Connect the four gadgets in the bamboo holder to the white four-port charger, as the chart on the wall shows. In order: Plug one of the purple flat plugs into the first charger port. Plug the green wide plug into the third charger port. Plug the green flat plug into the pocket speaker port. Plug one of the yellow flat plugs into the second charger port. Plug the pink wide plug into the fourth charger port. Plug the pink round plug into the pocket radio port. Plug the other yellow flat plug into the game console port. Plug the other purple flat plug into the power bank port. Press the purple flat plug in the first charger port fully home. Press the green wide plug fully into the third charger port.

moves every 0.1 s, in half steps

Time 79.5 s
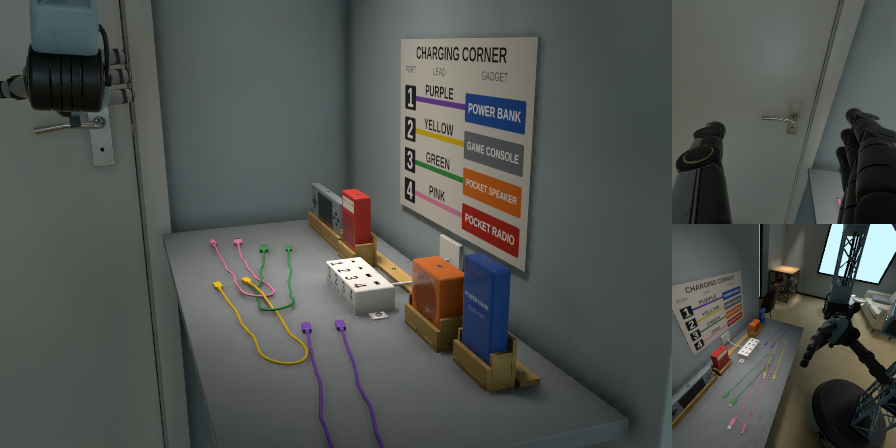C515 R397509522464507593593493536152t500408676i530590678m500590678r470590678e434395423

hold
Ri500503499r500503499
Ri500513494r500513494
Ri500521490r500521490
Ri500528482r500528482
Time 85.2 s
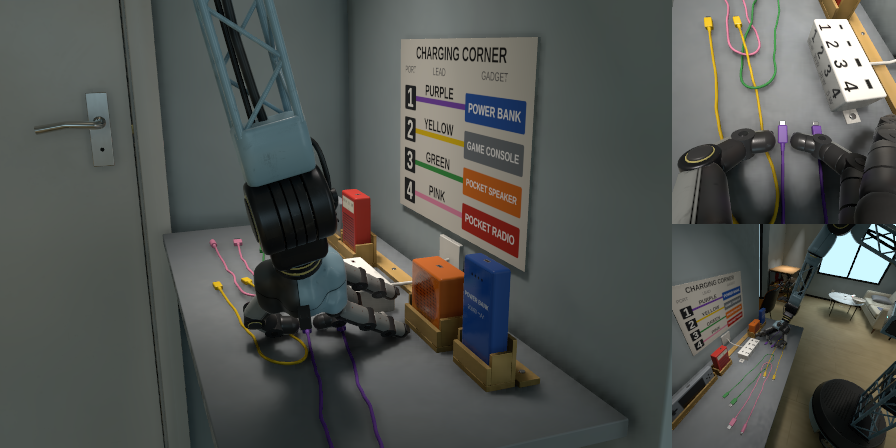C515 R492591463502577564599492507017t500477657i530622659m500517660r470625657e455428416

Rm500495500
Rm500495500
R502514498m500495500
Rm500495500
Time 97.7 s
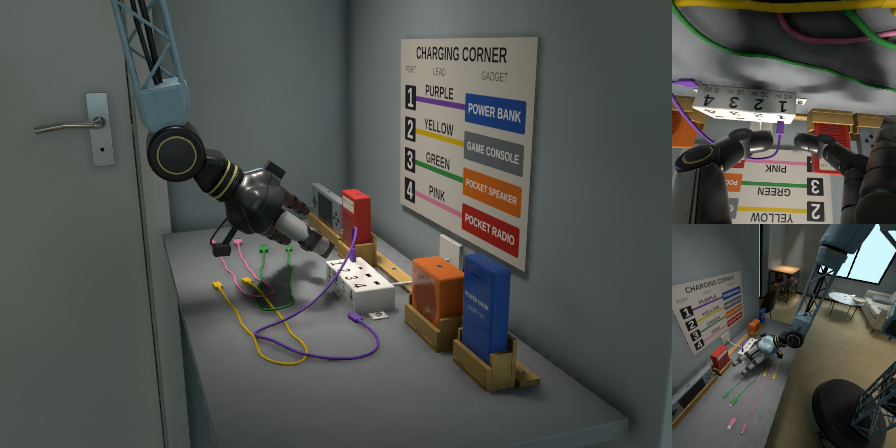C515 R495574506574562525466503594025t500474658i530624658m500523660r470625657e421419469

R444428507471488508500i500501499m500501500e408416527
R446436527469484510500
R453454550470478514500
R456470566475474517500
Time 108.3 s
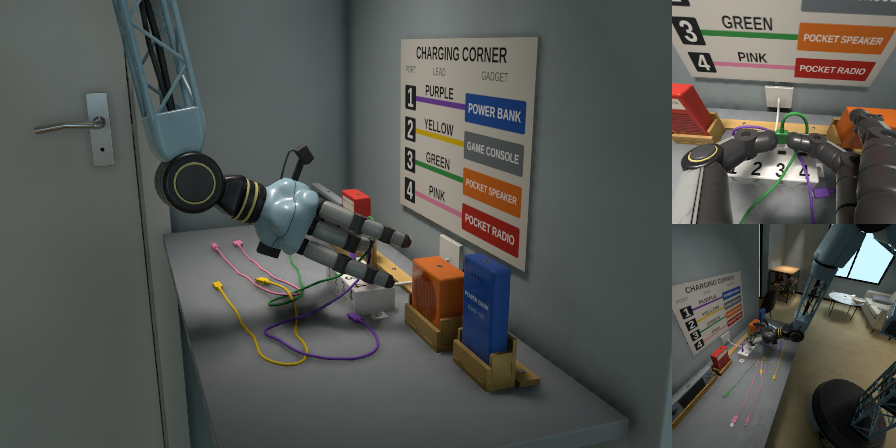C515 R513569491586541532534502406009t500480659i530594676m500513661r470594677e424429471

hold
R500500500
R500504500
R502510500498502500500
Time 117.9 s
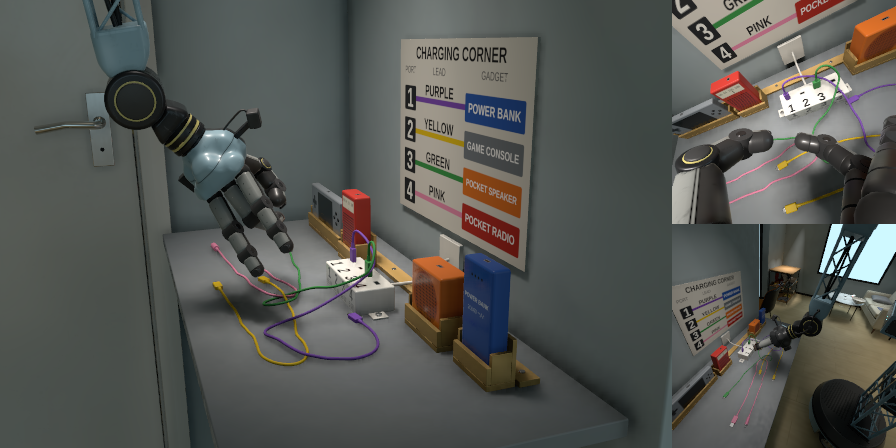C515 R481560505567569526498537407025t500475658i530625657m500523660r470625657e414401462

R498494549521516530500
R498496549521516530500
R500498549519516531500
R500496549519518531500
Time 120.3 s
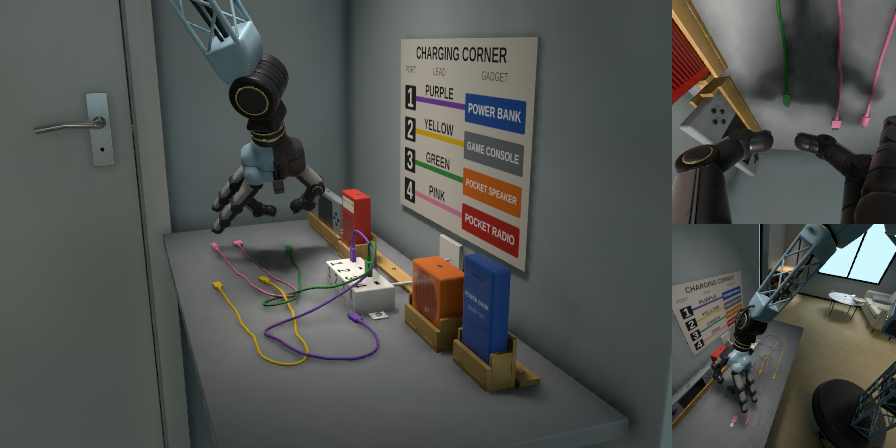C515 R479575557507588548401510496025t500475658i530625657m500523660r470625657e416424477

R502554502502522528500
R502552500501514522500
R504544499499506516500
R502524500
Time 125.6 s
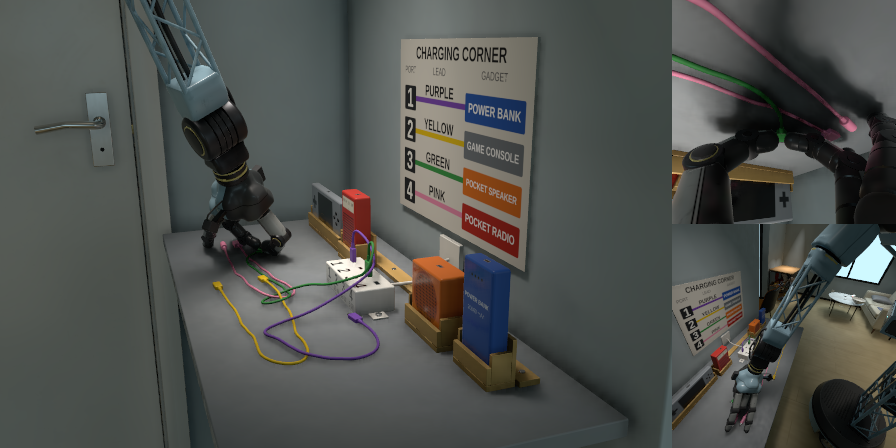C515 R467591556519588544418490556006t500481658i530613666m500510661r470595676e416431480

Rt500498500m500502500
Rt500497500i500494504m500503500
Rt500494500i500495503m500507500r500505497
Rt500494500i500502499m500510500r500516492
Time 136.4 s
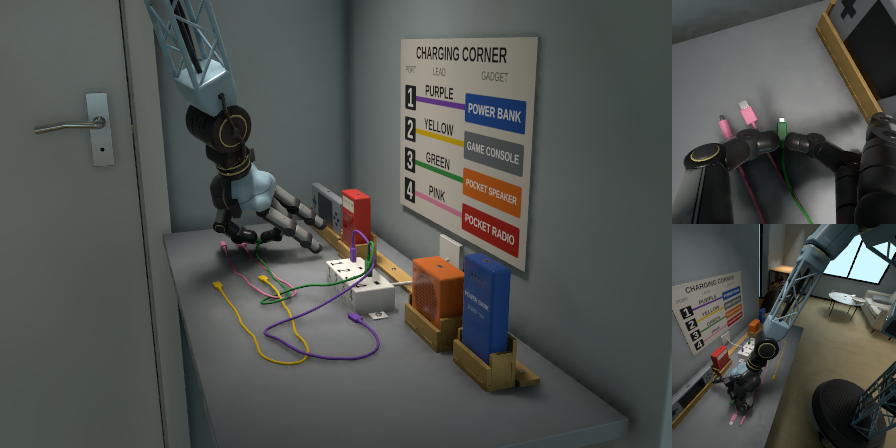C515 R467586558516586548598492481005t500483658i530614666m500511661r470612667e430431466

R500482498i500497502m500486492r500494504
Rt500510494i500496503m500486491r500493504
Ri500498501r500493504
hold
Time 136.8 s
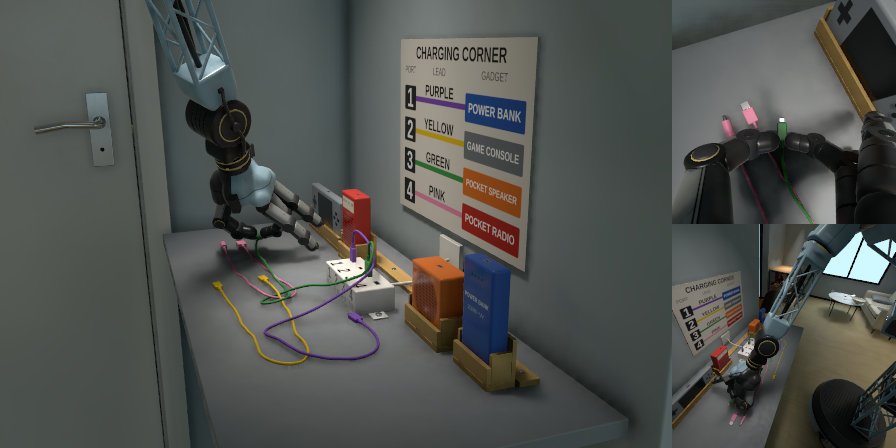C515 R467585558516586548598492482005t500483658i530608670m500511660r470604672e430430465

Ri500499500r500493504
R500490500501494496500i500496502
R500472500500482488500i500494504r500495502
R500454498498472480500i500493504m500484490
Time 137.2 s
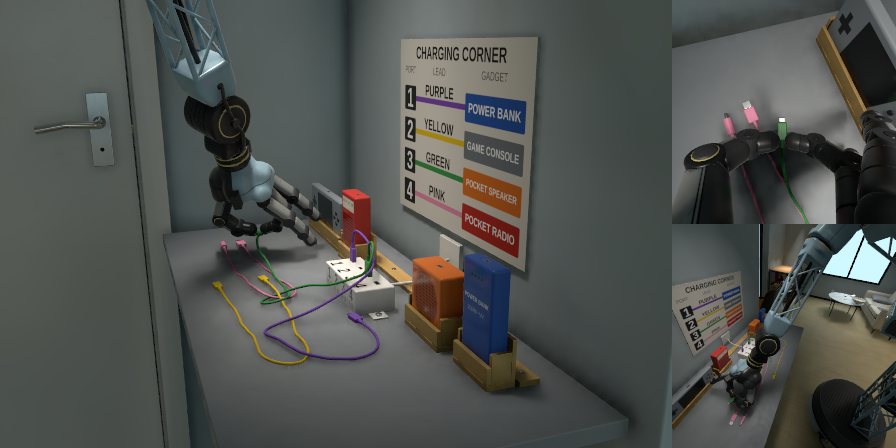C515 R467581558517586549599487489005t500483658i530605672m500511660r470598675e430428464

R498442498499468476500t500512493m500481488r500498501
R498438498499468476500t500514492i500498501m500480487r500498501
R502434498499468476500i500499500m500479486r500499500
R505430493497468474500t500515491m500478486r500500499
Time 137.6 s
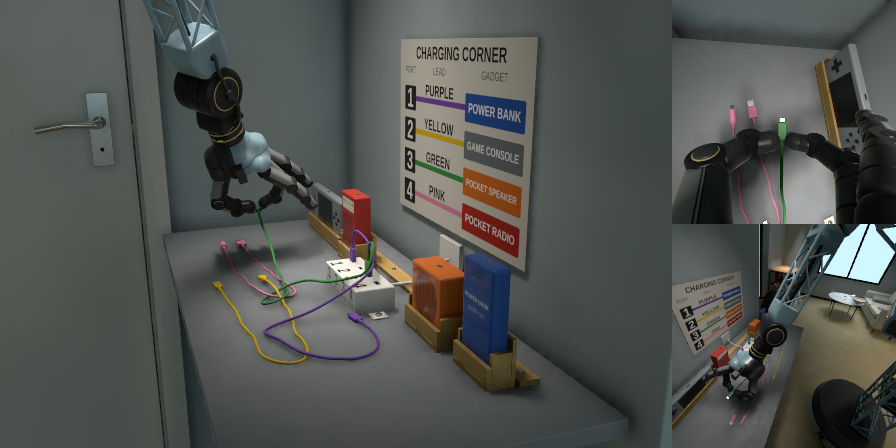C515 R467569557520583552595470511005t500483659i530600674m500511660r470595676e427418461

R507430484497470474500m500477485r500503498
R513432473496470472500t500516490r500504498
R521440455496472472500m500476484
R531452441494472471500t500517489m500475483
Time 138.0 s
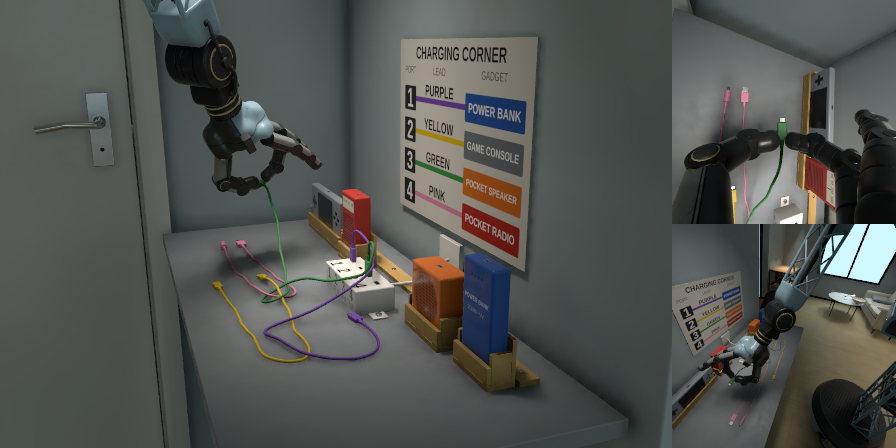C515 R470556551525580555583453531005t500483659i530600674m500511661r470599674e423406457

R536468427492472471500
R541480422490474471500i500499500m500474482e493468475
R544488415490474471500t500518488m500474481r500499501e490474482
R543492413490474469500i500498501m500473481e489478488
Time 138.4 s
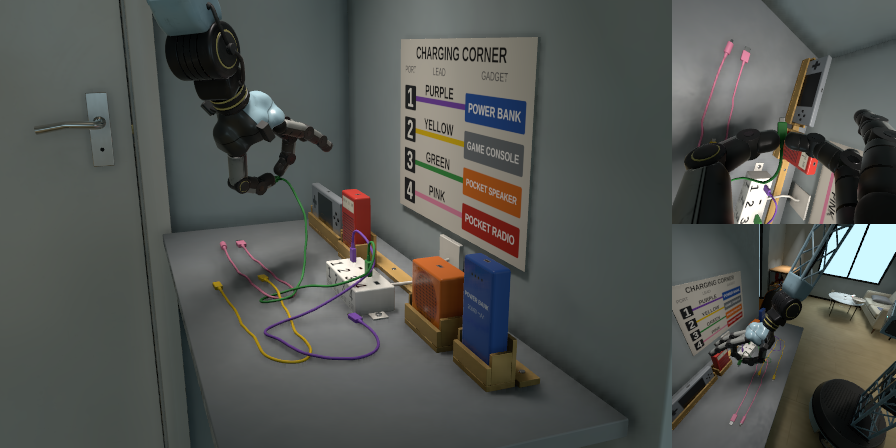C515 R478552535531577555564440548005t500483659i530599674m500511661r470599674e421399451

R545494409488476470500
R547494409488476470500t500519487i500498501m500472479r500498501
R546494407485478468500
R546494407485478468500t500520487i500497501m500471479r500497501
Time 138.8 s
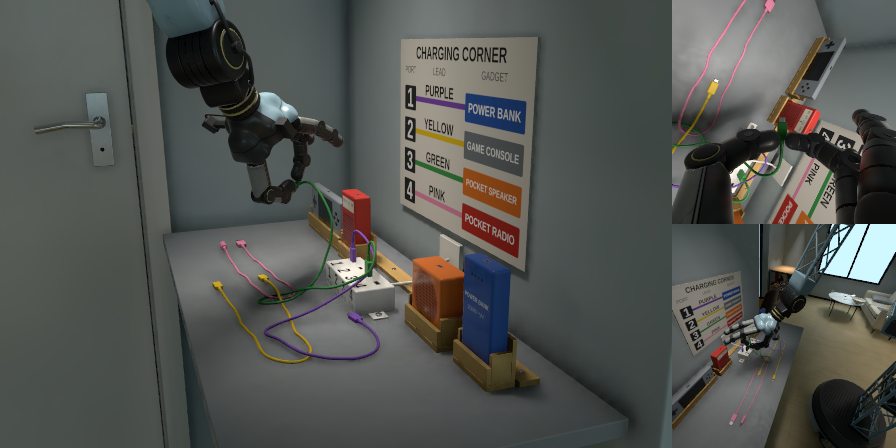C515 R487551516538575554540434563005t500483659i530597675m500511661r470597675e420396449

R545492409483478469500
R548494406481480469500
R548494406481482467500
R545494409479484468500
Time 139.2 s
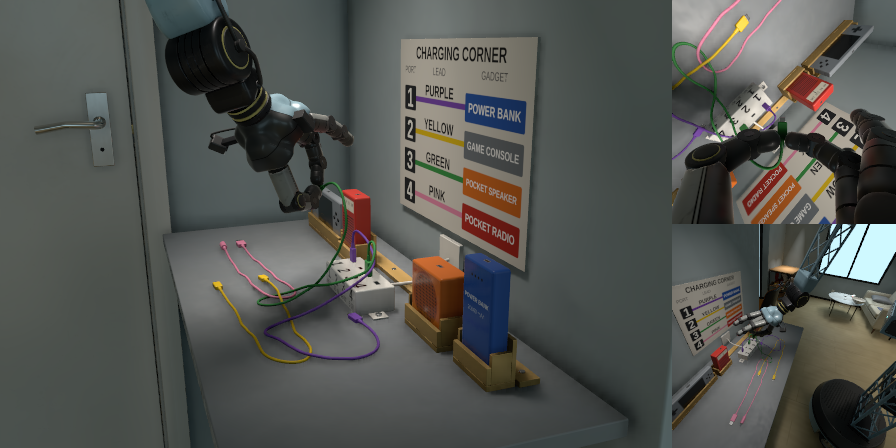C515 R497550498547572552516436575005t500483659i530595676m500511661r470595676e418395450

R545494409479484468500
R545494411477486468500
R545494411475488468500e487518535
R542492418475488468500e486522542
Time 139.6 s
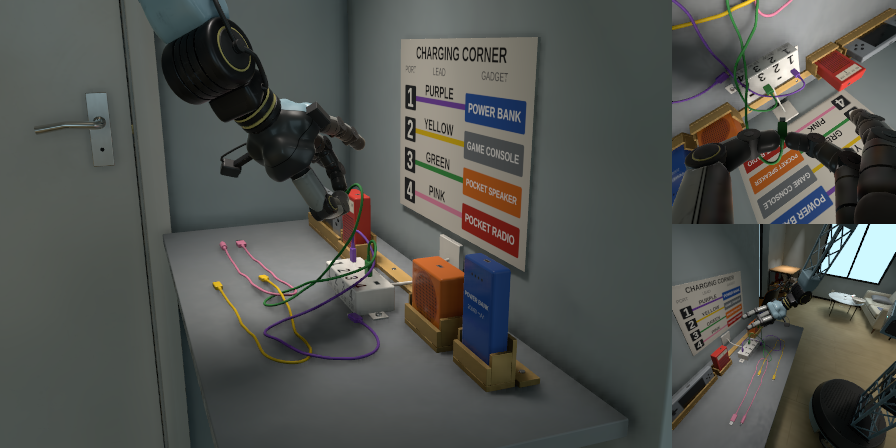C515 R506548480557568546495447585005t500483659i530595676m500511661r470595676e416397454

R540494418474490471500e488528543
R543496420472492471500e489534545
R546496425471492469500
R550502435469492470500
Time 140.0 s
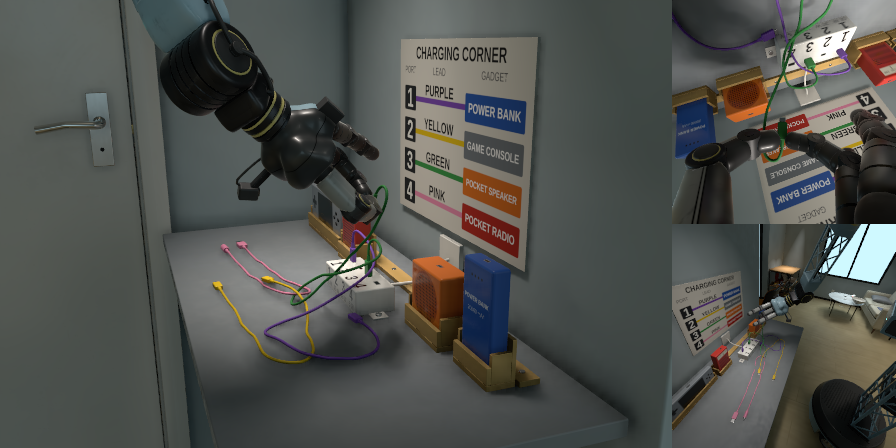C515 R515548464567564538479467592005t500483659i530595676m500511661r470595676e415403462

R558508445469492470500
R566514462472494471500
R572522483472494473500
R570526502477496478500t500520486m500470478r500499500
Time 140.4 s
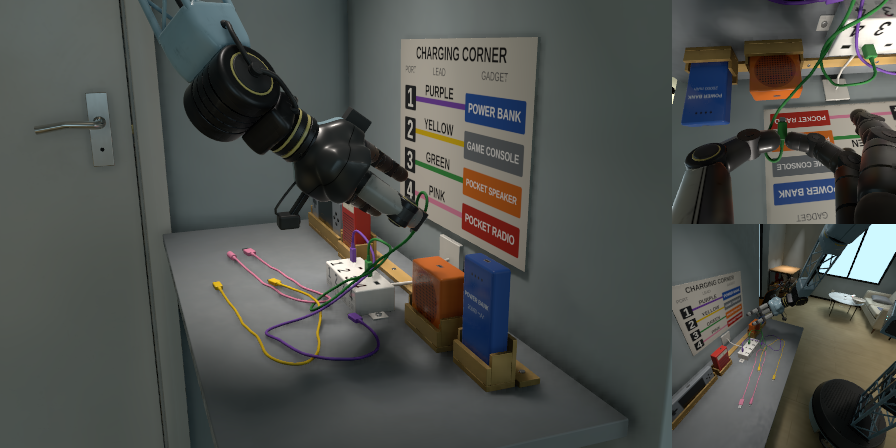C515 R528551457576558530470490595005t500483659i530595676m500511661r470595676e416416472

R558524513487498486500
R539518512494500493500
hold
hold
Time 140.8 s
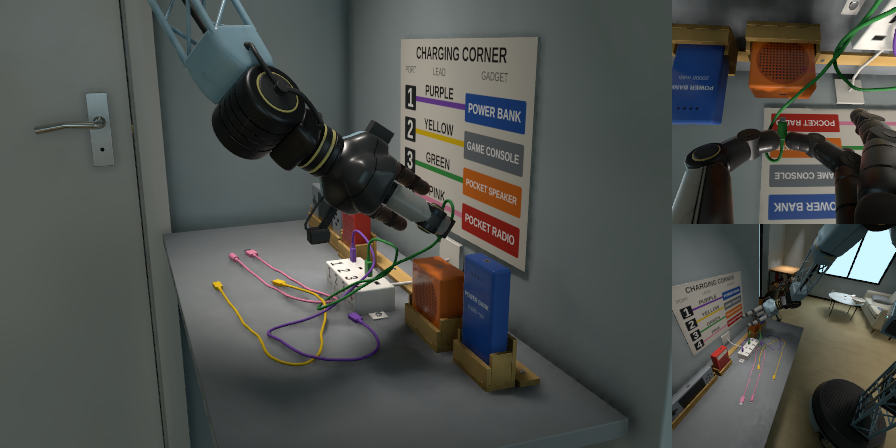C515 R535554459578556528469496595005t500483659i530595676m500511661r470594676e417425476

Rt500518488i500498501m500473481r500499501
Rt500515491i500494502m500478486r500495502
Rt500511493m500483490
Ri500498501m500484491r500498501
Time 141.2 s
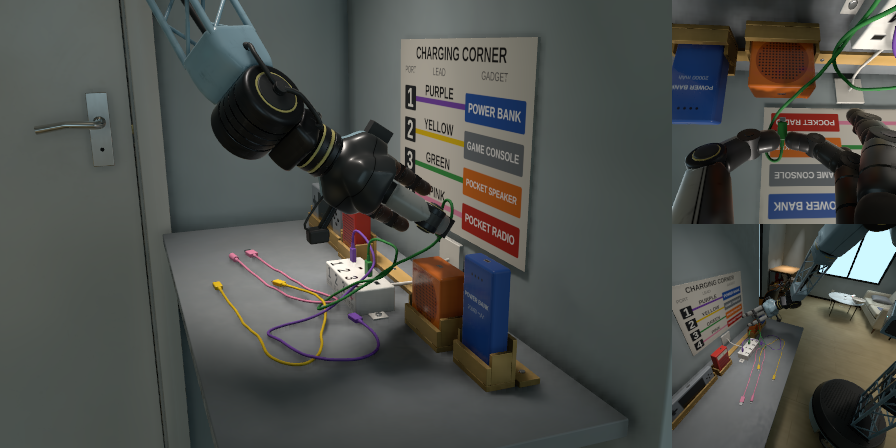C515 R535554459578555528469496595005t500483659i530590678m500511661r470590678e417425476

R500500500i500502500r500502500
R500508500500502498500
R502516500499502494500i500502499r500503499
R500522500499504494500
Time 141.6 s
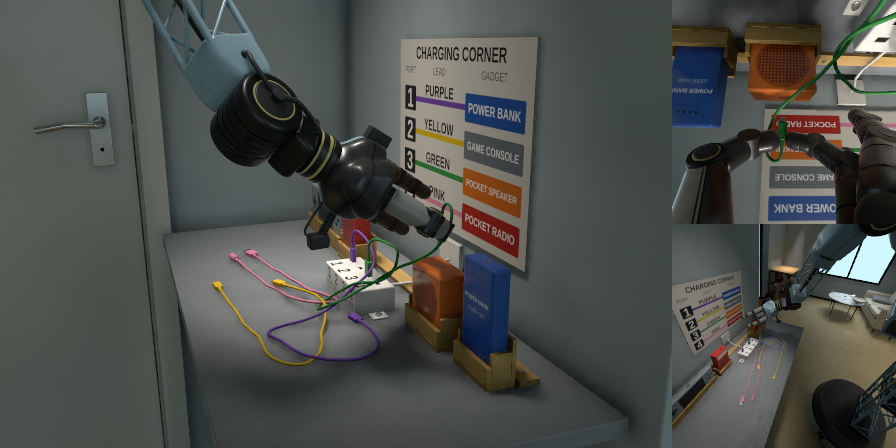C515 R535556459580554527470497595005t500483659i530593677m500511661r470593677e417428477

R500522500497504495500
R500522500
R500524498
R500520500
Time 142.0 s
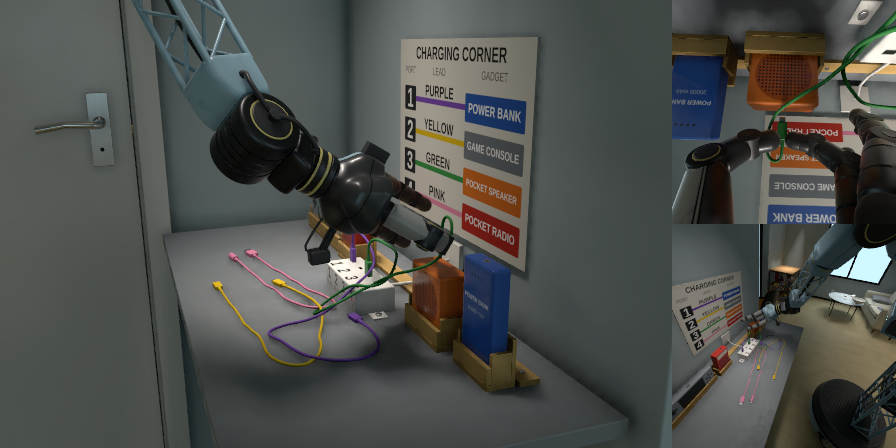C515 R536560459581553525471498596005t500483659i530593677m500511661r470594677e416434480

R500514498
R500506500
hold
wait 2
R498502498502500500500
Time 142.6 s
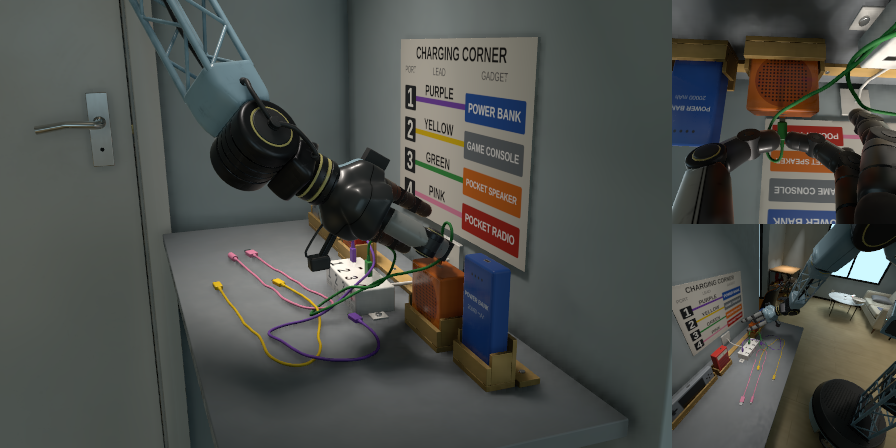C515 R536562459581553525472498596005t500483659i530593677m500511661r470594677e417436481

R498504498502500502500
R500506498502500502500
R502504500
R500506500
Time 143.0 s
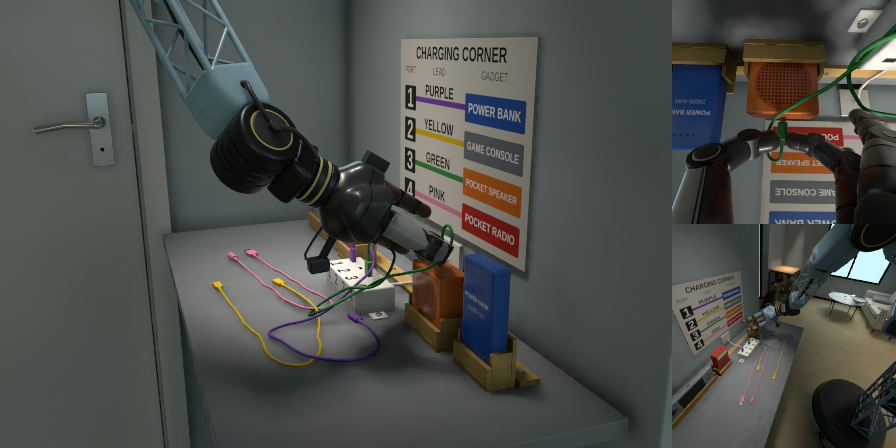C515 R535563459581553526472497596005t500483659i530593677m500511661r470594677e418436480

R500506500t500512493i500501500m500482489
R500508500t500513492m500479487
R500508500t500515491m500477485
R500510500t500517489m500474482
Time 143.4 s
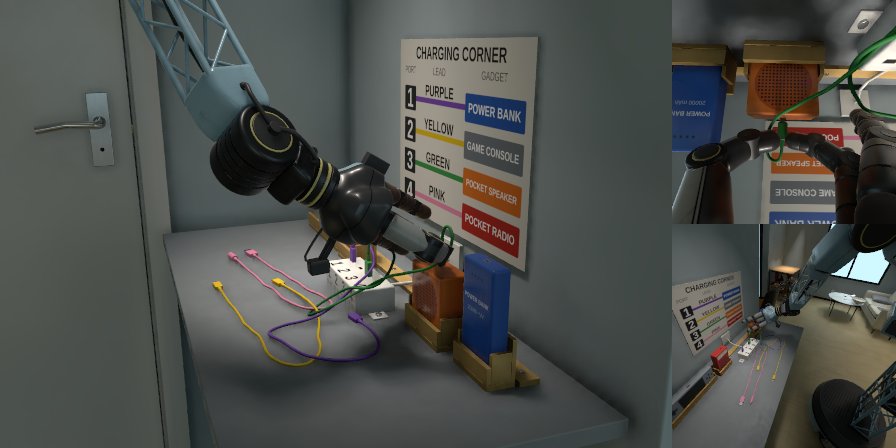C515 R535563459581553526472497596005t500483659i530594676m500511661r470594677e418436480

R500512500t500519488m500472480
Rt500520486m500470477
hold
hold
R500512500
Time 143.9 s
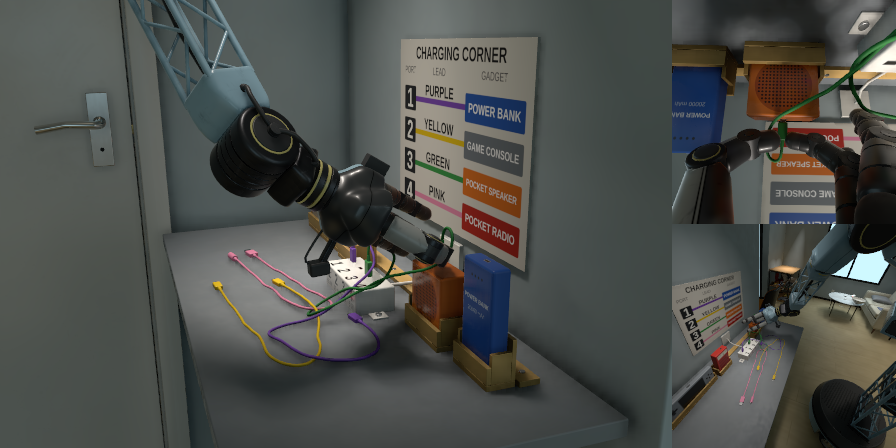C515 R535563459581553526472497596005t500483659i530594676m500511661r470594677e418437480

R500514500
R498516500
R498516500
R498518502
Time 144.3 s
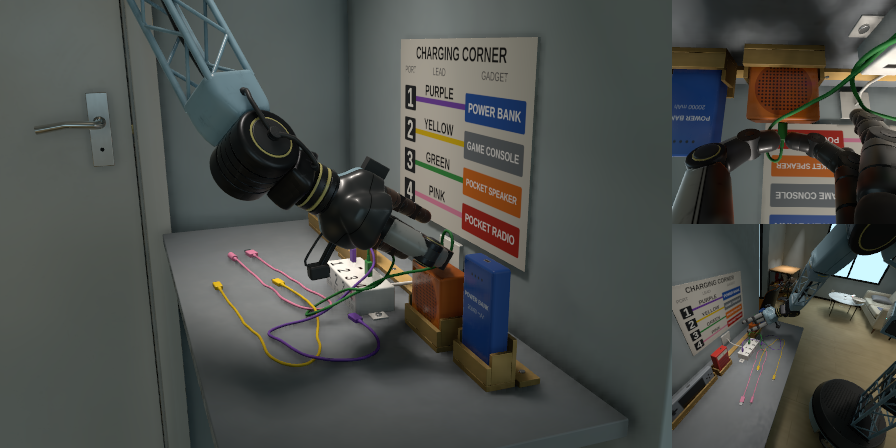C515 R535564459581553526472497596005t500483659i530594676m500511661r470594677e418438480

R500516502
hold
hold
hold
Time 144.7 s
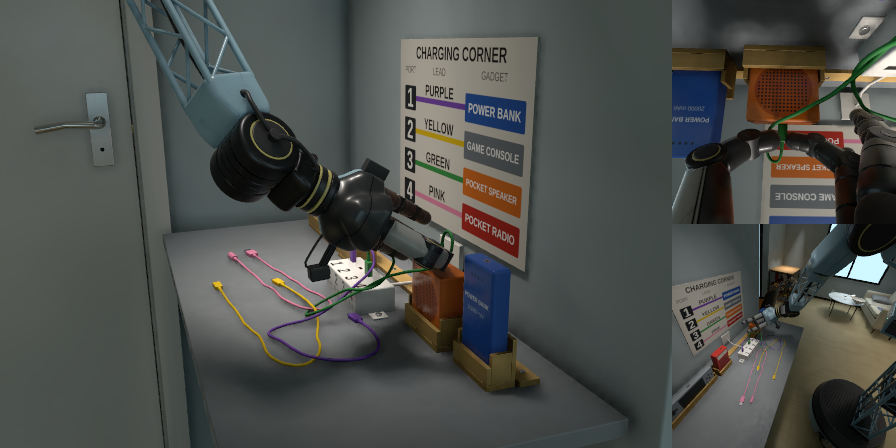C515 R535565459581553526472497596005t500483659i530594676m500511661r470594677e418438481

hold
hold
hold
hold
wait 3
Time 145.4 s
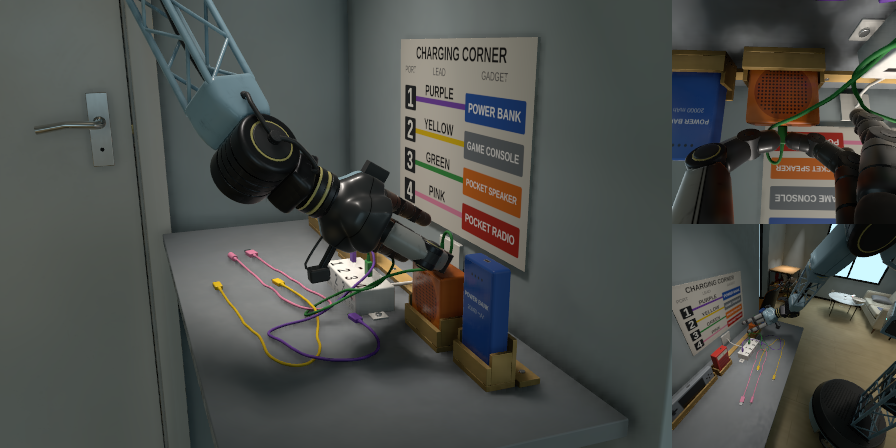C515 R535565459581553526472497596005t500483659i530594676m500511661r470594677e418439481

R500510500
R500512500
R500514500
R500516500
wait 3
R500520500
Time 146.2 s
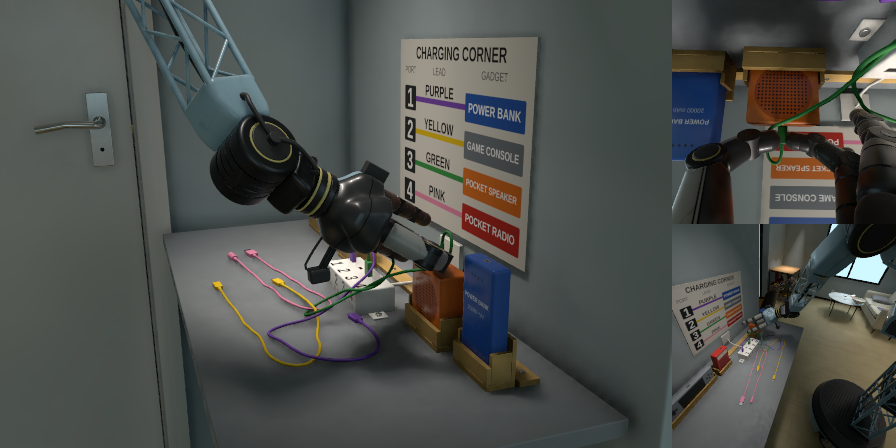C515 R535566459581552526472497596005t500483659i530594676m500511661r470594677e418439481

R500522500
hold
hold
hold
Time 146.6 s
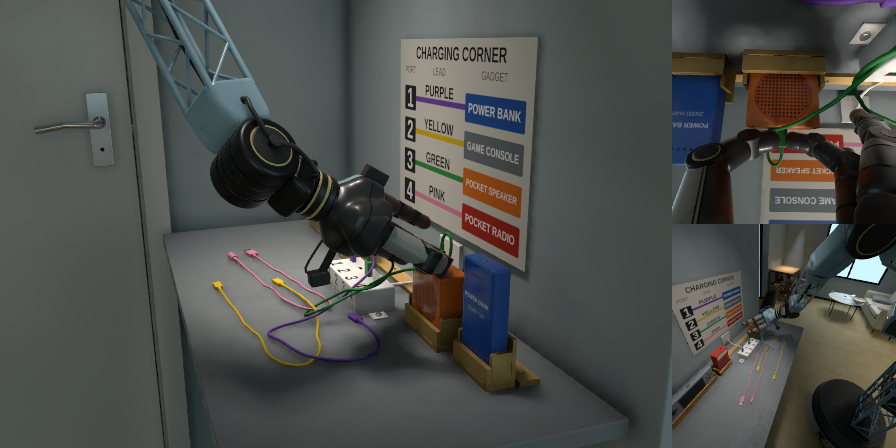C515 R535567459581552526471497596005t500483659i530594676m500511661r470594677e418440481

hold
hold
hold
hold
hold
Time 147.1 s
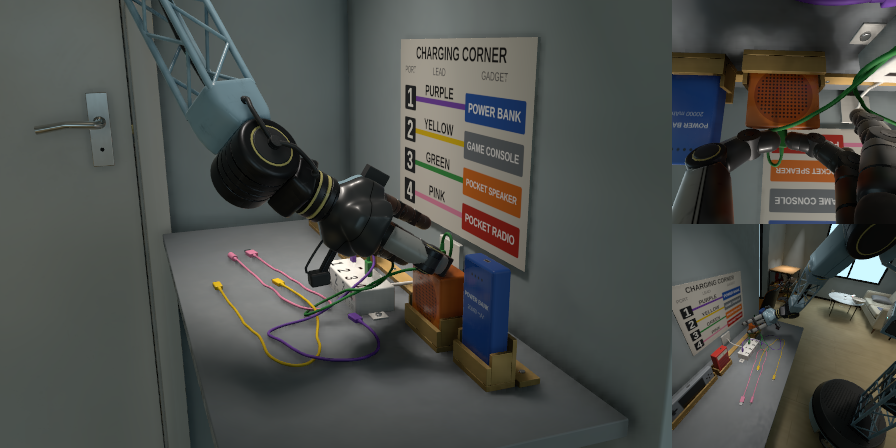C515 R535567459581553526471497596004t500484659i530594676m500511661r470594677e418440481

hold
R500506500m500470478
R500500500t500518489i500505498m500474482r500505498
Rt500509494i500516491m500487491r500517491
Rt500497499i500522487m500504498r500522487
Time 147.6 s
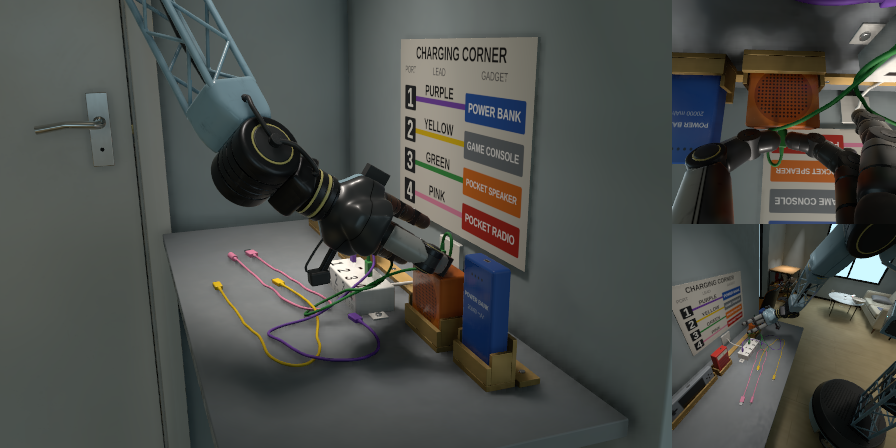C515 R535567459581553526472497596005t500483659i530599674m500511661r470599674e418439481

R500500500t500492499i500521487m500511499r500520488
Rt500491499i500522483m500513499r500516489
Rt500490500i500517485m500510501r500511491
Rt500492500i500513487m500504500
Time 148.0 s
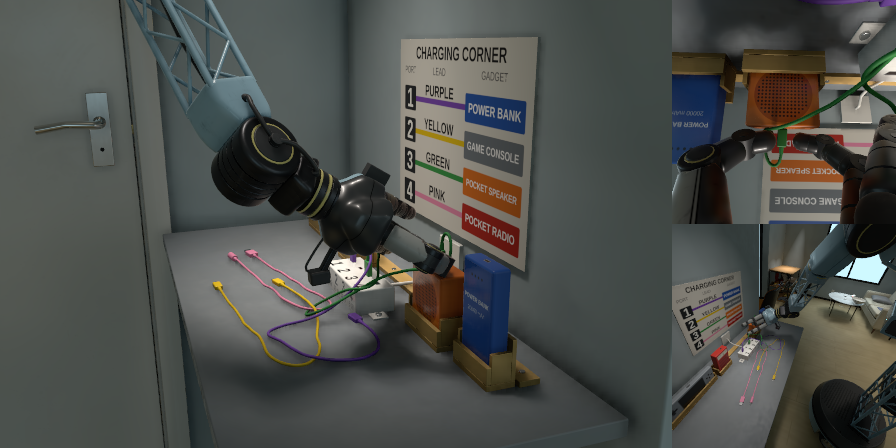C515 R535566459581553526472497596022t500477657i530623658m500522660r470622659e418439481

Ri500510489m500500501
R498500498i500509490m500499500r500504496
R487498495
R474494491e487494509
